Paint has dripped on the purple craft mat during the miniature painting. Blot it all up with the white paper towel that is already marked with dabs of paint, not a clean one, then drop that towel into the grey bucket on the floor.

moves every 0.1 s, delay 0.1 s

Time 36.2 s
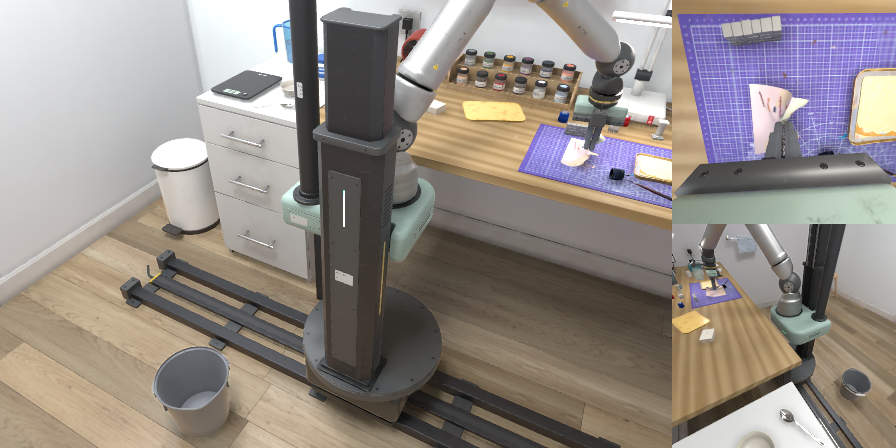C538 R660647524509599508591495459002e578541513

R480472504498499503500
R472480495498498503500
R465488485497498503500
R460494479497498503500
R459497477497497503500
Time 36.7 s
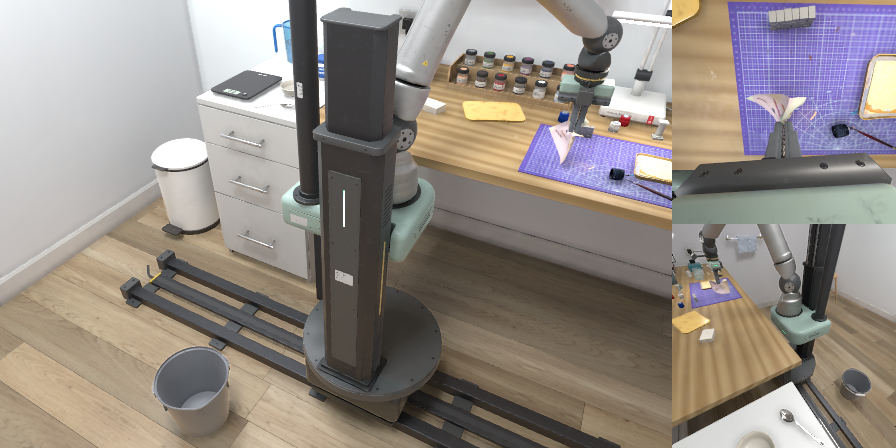C538 R643637519504600504592498462002e563533508

R462498478
R466499481498498502500
R475499485498499502500
R484499491498499502500
R492500496
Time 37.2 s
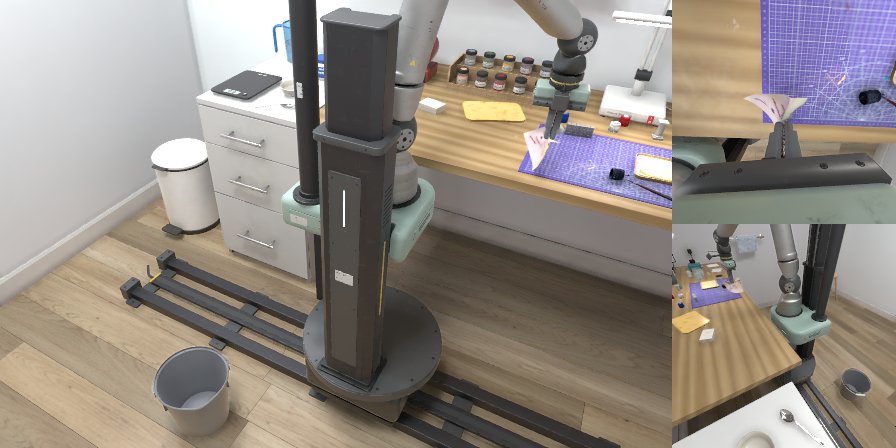C538 R627636510500600500594500465002e551529501

R497500499
hold
hold
hold
hold
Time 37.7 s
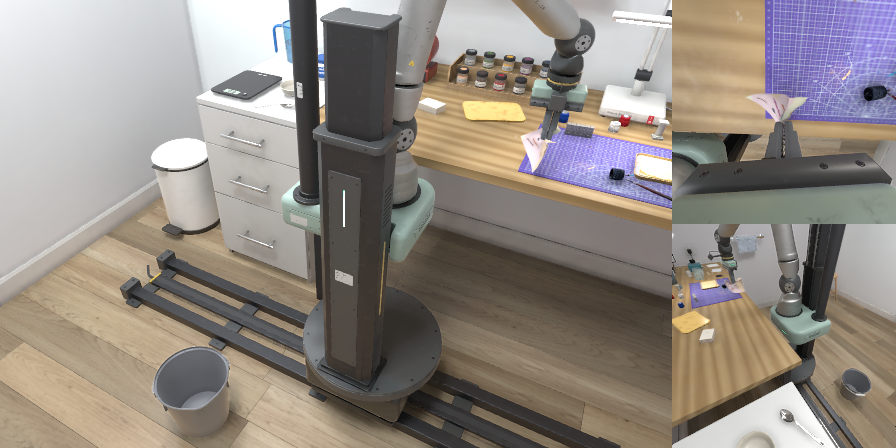C538 R626636509500600500594500465002e550529501

hold
hold
hold
hold
hold
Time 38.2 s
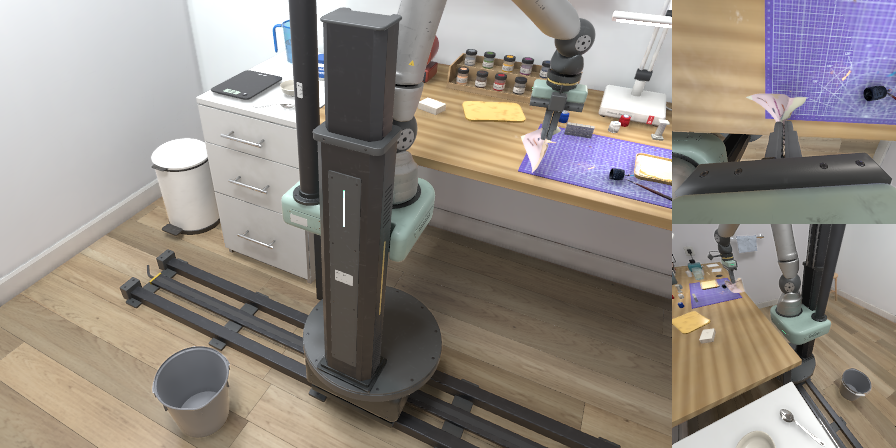C538 R626636509500600500594500465002e550529501

hold
hold
hold
hold
hold
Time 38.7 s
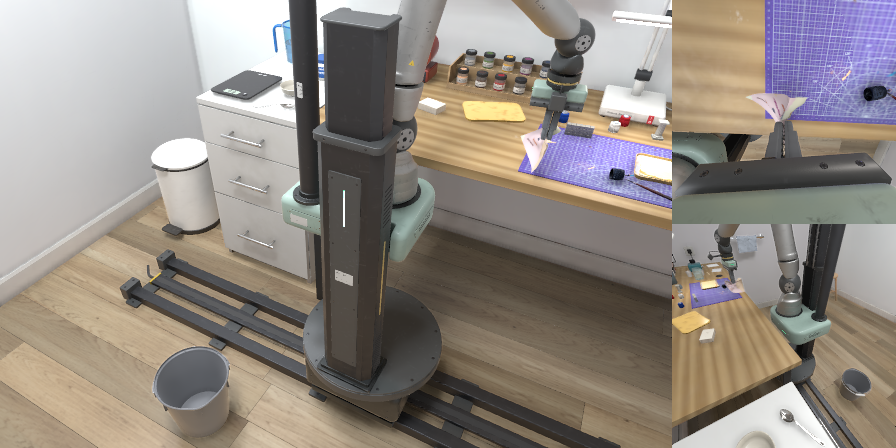C538 R626636509500600500594500465002e550529501

R511501502499501502500
R523502504497502505500
R533506505495503508500
R537510504494504509500
R534518499492503510500
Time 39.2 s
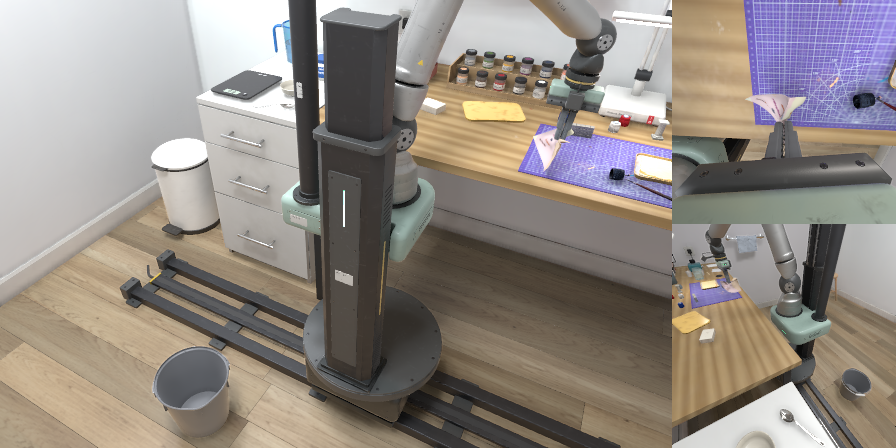C538 R637638511491599494592506462002e562533507

R528524494492503511500
R523527492493503511500
R519526492494502510500
R513520494495501506500
R508515497497500503500
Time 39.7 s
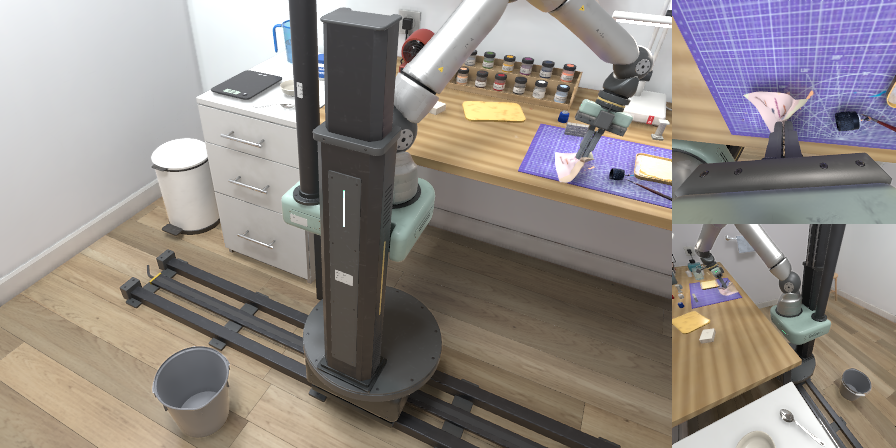C538 R652652508470594481587519455002e591551518

R504512498
R503512499
R501507499
hold
hold
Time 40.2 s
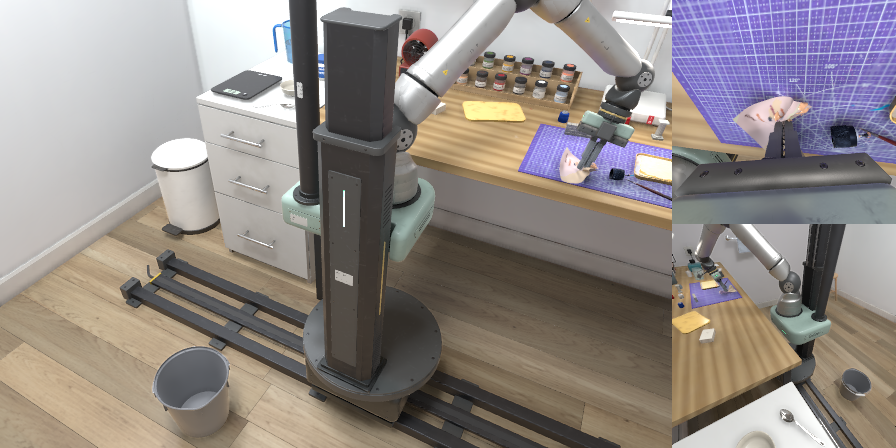C538 R653657507469593480587519455002e594554519

hold
hold
hold
hold
hold
